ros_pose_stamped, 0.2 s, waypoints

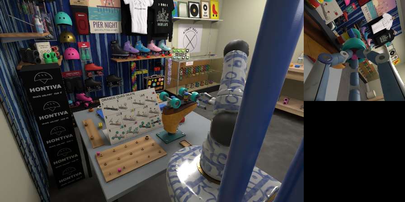R 433 -299 1036, 100 -2 2, -3 -87 49, 9, tips 0 -12 146, 11 6 145, -10 6 146. Base. Camera -175 452 1424, 77 -50 -40, -55 -84 0
pose: {position: {x: 0.4331, y: -0.2986, z: 1.0362}, orientation: {x: 0.678, y: 0.169, z: 0.689, w: 0.190}}
gripper: {position: 0.0087}
thumb: {thumb_x: 0.0000, thumb_y: -0.0122, thumb_z: 0.1456}
index: {index_x: 0.0112, index_y: 0.0064, index_z: 0.1452}
middle: {middle_x: -0.0103, middle_y: 0.0059, middle_z: 0.1463}
base: {forward: 0.0000, left: 0.0000, turn_left: 0.000}

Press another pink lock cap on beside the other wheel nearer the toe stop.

pose: {position: {x: 0.4317, y: -0.2989, z: 1.0370}, orientation: {x: 0.678, y: 0.170, z: 0.690, w: 0.190}}
gripper: {position: 0.0052}
thumb: {thumb_x: 0.0000, thumb_y: 0.0058, thumb_z: 0.1349}
index: {index_x: -0.0094, index_y: -0.0064, index_z: 0.1305}
middle: {middle_x: 0.0127, middle_y: -0.0080, middle_z: 0.1304}
base: {forward: 0.0003, left: 0.0000, turn_left: 0.001}
